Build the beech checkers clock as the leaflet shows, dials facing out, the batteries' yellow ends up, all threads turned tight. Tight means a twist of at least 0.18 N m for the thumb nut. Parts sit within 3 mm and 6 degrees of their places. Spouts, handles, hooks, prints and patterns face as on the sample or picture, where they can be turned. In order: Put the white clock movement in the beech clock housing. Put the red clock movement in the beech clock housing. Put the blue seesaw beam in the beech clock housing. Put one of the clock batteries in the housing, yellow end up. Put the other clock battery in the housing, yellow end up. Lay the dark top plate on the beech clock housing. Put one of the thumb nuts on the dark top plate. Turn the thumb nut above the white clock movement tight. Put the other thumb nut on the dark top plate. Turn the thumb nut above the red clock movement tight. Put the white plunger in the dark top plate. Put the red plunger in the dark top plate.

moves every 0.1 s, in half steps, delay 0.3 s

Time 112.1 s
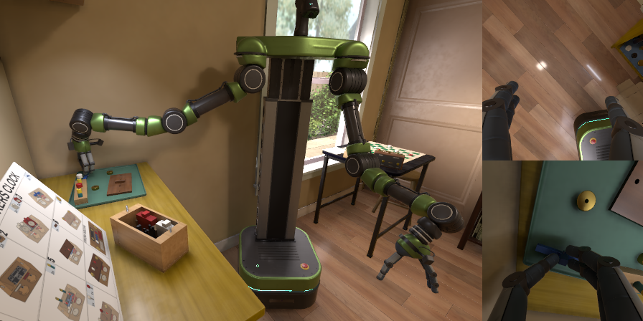C521 R332598485501600498579498439009t500487646i512512647m488513647e429543499 L635646389494597478403500524126t500575645i512426647m488426647e632581480

Rt500506497i500498498m500495498
Rt500511496i500496497m500492497
Rt500512495i500494497m500490496
Rt500510496m500489496
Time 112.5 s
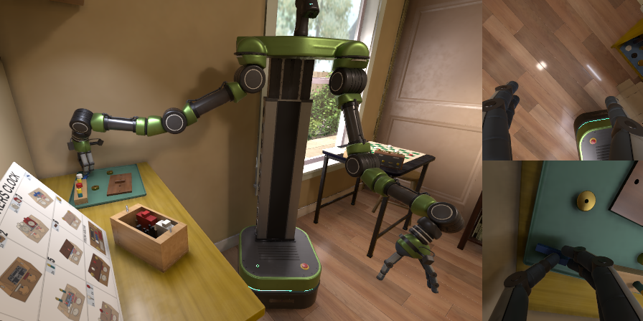C521 R332598485501600498579498439006t500487646i512507646m488513647e429543499 L635646389494597478403500524126t500575645i512426647m488426647e632581480

hold
Rm500488496
Rt500508497
hold
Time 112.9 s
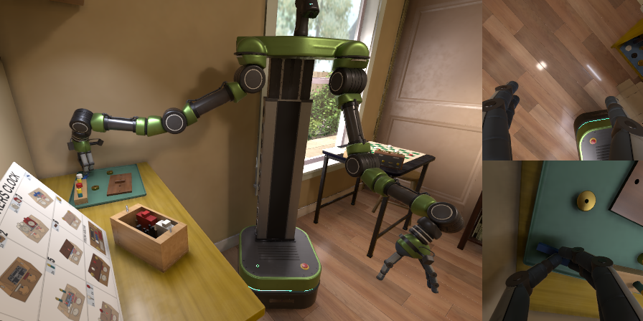C521 R332598485501600498579498439000t500491645i512502644m488513647e429543499 L635646389494597478403500524126t500575645i512426647m488426647e632581480

R502496504 L501498502
R502488504e500492500 L501490502e499490498
R502474504e500476500 L501476502e499476498
R503458501e499460498 L501460502e499460498
R503442501e499450498 L501446502e500452500
R503436501e499448498 L501440502e500450500
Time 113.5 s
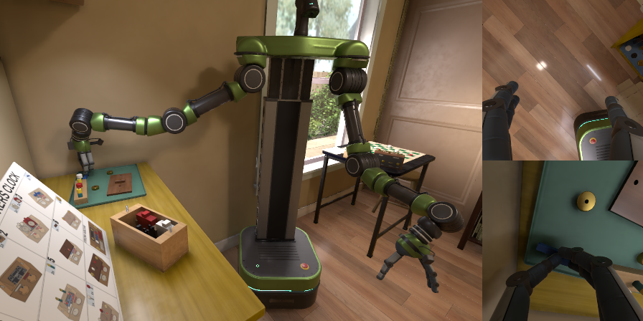C521 R332596485501600498579498439000t500491645i512502644m488514647e429541499 L635643389494597478403500524126t500575645i512426647m488426647e632580480

R503440501e499448498 L501442502e499450498
R503448501e499450498 L501448502e499450498
R503450503e499450498 L503450501e499450498
R503452503e500450500 L503452501e501450497
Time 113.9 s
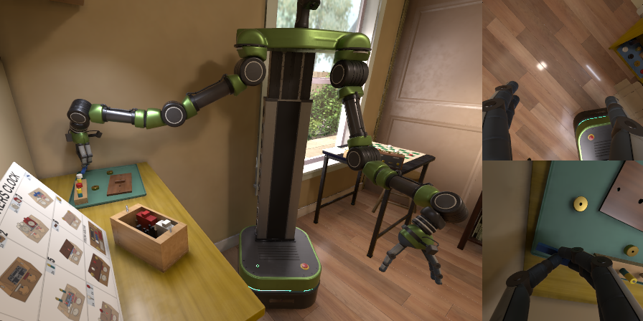C521 R332587485501600498579498439000t500491645i512502644m488514647e429533499 L635635389494597478403500524126t500575645i512426647m488426647e631572480

R502450504e500448500 L503452501e501448497
R501448502t500507497m500487495e499448498 L501450502e499448498
R501452502e499448498 L501456502e499448498
R503466501e499456498 L501468502e501454497
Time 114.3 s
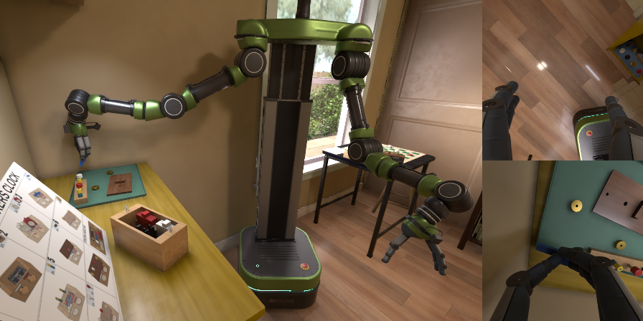C521 R332578485501600498579498439000t500491645i512502644m488514647e429524499 L635626389494597478403500524126t500575645i512426647m488426647e632563480

hold
hold
hold
hold
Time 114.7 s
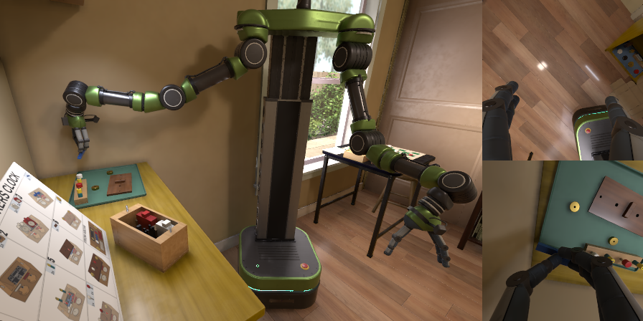C521 R332572485501600498579498439000t500491645i512502644m488514647e429517499 L635620389494597478403500524126t500575645i512426647m488426647e632555480

hold
R503500501499512507500
R505504496497526514500
R507506480495544524500
R510506461490556528500
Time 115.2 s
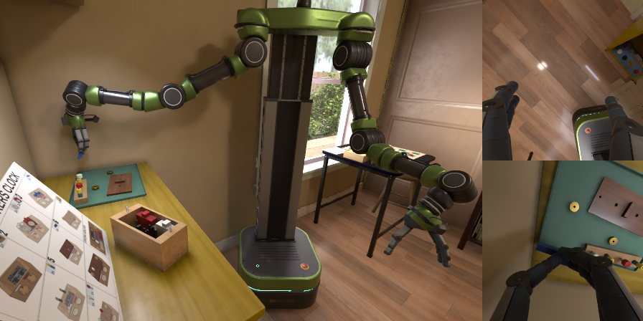C521 R332572485501600498579498438000t500491645i512502644m488514647e429517499 L635620389494597478403500524126t500575645i512426647m488426647e632555480

R515506442485564530500
R519502427480566530500
R525500411476566525500
R530496401471566523500
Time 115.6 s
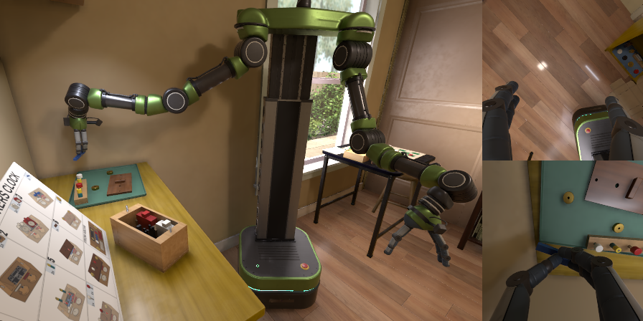C521 R333574480486599495559505419000t500491645i512502644m488514647e434523496 L635620389494597478403500524126t500575645i512426647m488426647e632555480

R538496390467566518500
R544494384461564516500m500486494
R554490375457562512500
R562488374454560509500
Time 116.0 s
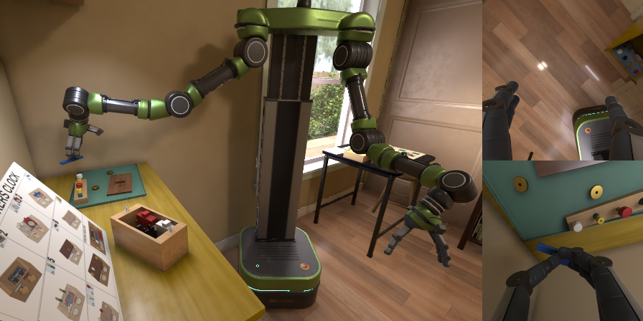C521 R336574464468594490522497403000t500491645i512502644m488514647e438524488 L635620389494597478403500524126t500575645i512426647m488426647e632555480

R570488373451556503500
R576488377452554499500
R582486381452550494500
R588486385452548490500
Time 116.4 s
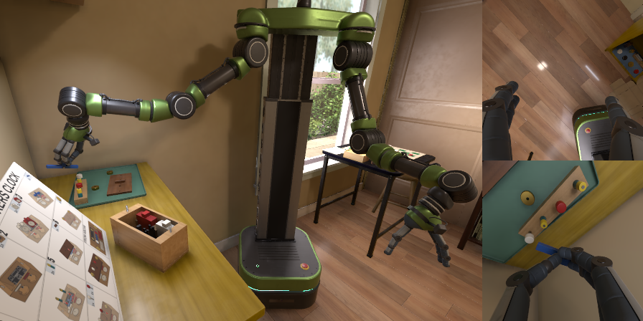C521 R347573439454587480482469407000t500491645i512502644m488513647e442525480 L635620389494597478403500524126t500575645i512426647m488426647e631555480

R595486391453546485500
R601486394455542482500
R608488400458540478500
R611488403459538476500
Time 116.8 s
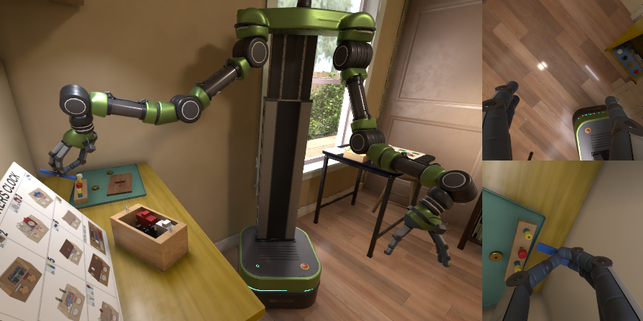C521 R362571418451582470455447429000t500491645i512502644m488513647e449528475 L635620389494597478403500524126t500575645i512426647m488426647e631555480

R617490412462538472500
R619488417465536469500
R624492424473536466500
R628492429476534464500
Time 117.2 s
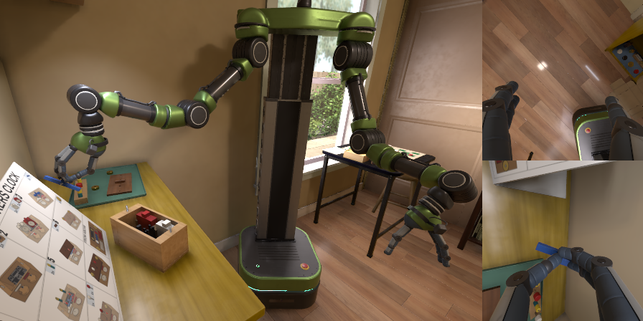C521 R381569400453580462433440456000t500491645i512502644m488513647e456533472 L635620389494597478403500524126t500575645i512426647m488426647e631555480

R633496435484534461500
R636498442489534459500
R638502451497534458500
R638508457507534456500
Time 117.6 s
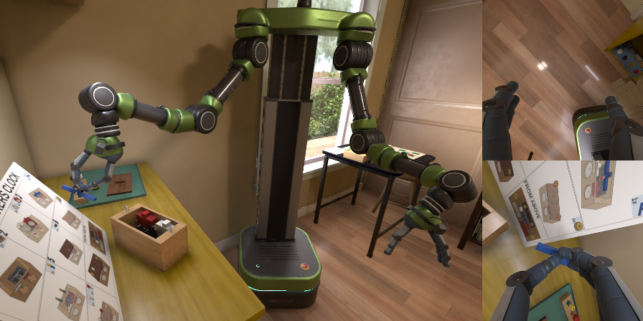C521 R401568388460582460416449479000t500491645i512502644m488513647e464536469 L635620389494597478403500524126t500575645i512426647m488426647e631555480

R632514464523532456500
R618522472535528455500t500506498m500486494
R589526480542522461500
R556526489541514470500
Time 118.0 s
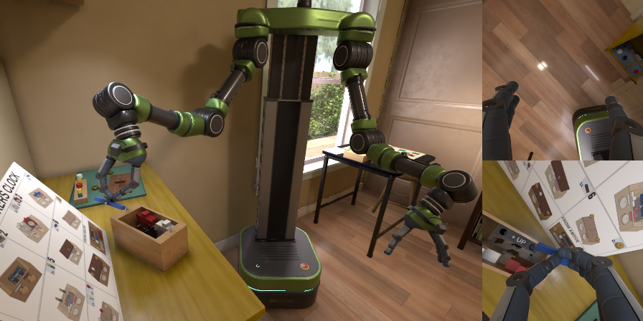C521 R425570379475591467404473498000t500491645i512502644m488513647e470537465 L635620389494597478403500524126t500575645i512426647m488426647e631556480

R528520495535508479500
R513514501524502485500
R505506502514500492500
hold
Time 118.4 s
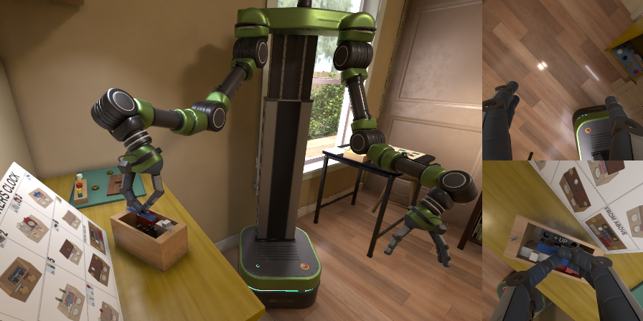C521 R440575376493600493400494506000t500490645i512502643m488513647e469525454 L635620389494597478403500524126t500575645i512426647m488426647e631556480

hold
hold
R502498504
hold
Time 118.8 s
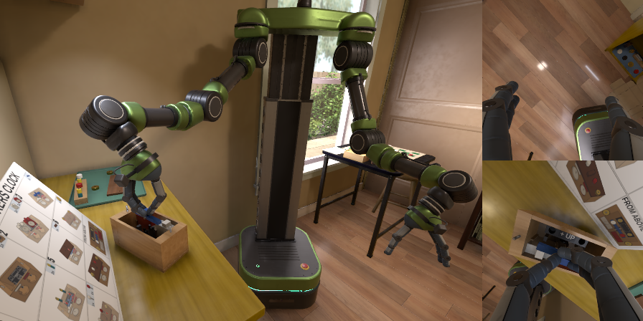C521 R441576376498600501400498506000t500490645i512502643m488513647e468520451 L635620389494597478403500524126t500575645i512426647m488426647e631556480

R501502502500498500500
R501506502502496499500
R500508500501494497500
R500508500503492497500
R501508502
